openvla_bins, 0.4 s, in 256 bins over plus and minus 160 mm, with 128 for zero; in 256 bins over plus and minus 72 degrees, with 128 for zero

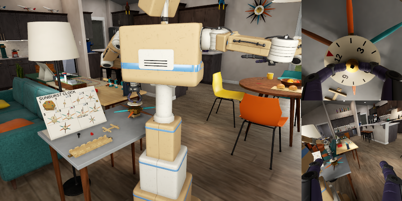R 580 -239 1154, -55 -11 83, 83 8 56, 126, tips 0 -74 146, 0 74 147. L -130 20 1635, 2 95 31, 97 6 -24, 23, tips 0 21 130, 0 -18 130. Base. Camera 637, -2 -95 -31

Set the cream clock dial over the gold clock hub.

128 128 128 128 128 128 255 128 128 128 128 128 128 128 135 130 128 128 128 16 128 128 128 128 128 128 128 128 128
